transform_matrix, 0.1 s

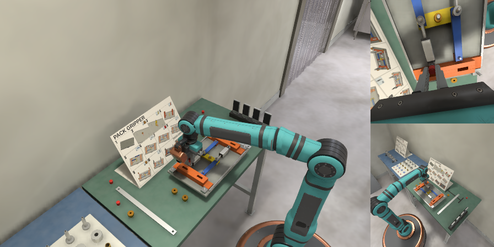R 581 107 129, 0 0 -100, -100 1 0, 16. Base. Camera -21 850 1130, 50 -59 -63, -77 -63 -2
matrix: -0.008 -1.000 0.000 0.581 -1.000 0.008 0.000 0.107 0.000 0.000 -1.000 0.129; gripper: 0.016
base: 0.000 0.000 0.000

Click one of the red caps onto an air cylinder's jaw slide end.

matrix: -0.009 -1.000 0.000 0.581 -1.000 0.009 0.001 0.108 -0.001 0.000 -1.000 0.125; gripper: 0.007
